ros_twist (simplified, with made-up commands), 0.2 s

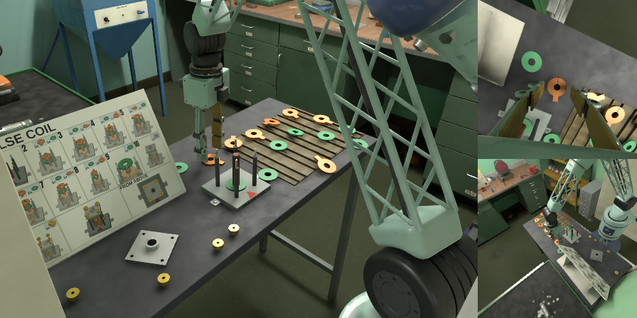R 679 -323 44, 0 0 -100, 7 -100 0, 74. Base. Camera 57 509 693, 44 -71 -55, -85 -53 0

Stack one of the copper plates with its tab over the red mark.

twist: {linear: {x: -0.004, y: 0.005, z: -0.025}, angular: {x: 0.00, y: 0.00, z: 0.00}}
gripper: {position: 0.074}
cmd_vel: {linear: {x: 0.000, y: 0.000}, angular: {z: 0.00}}
